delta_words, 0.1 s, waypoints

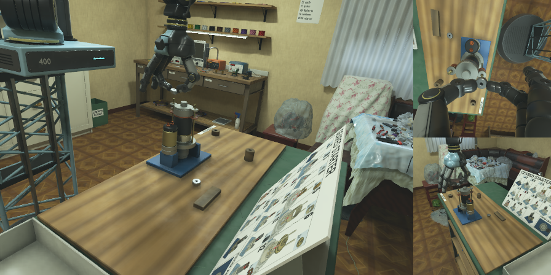R -86 176 790, 0 100 0, -91 0 42, 16, tips 0 -22 158, 30 96 176, 0 18 161, -30 95 176. Base. Camera 426, 4 38 92, 100 -10 0

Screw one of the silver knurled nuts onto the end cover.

R down 26 tipaway 0 close 15t500505497i500500499m500492497r500500500 B500500500
